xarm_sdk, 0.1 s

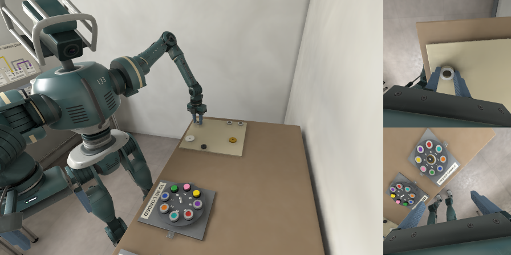R 477 -271 1165, 0 0 -100, -18 -98 0, 110. L 177 521 885, 0 0 -100, 99 12 0, 32. Base. Camera 866 -233 1542, -58 59 -56, 75 66 -9
right.set_servo_cartesian([476.7, -271.2, 1164.8, -179.8, 0.1, -10.1])
right.set_gripper_position(850)
left.set_servo_cartesian([177.0, 520.8, 885.3, -180.0, 0.1, 96.8])
left.set_gripper_position(246)
base.move(0.0, 0.0, 0.0)

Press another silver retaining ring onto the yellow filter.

right.set_servo_cartesian([476.6, -271.4, 1164.9, -179.8, 0.1, -10.1])
left.set_servo_cartesian([179.6, 517.9, 907.9, -180.0, 0.1, 96.9])
left.set_gripper_position(168)
base.move(0.0, 0.1, 0.0)
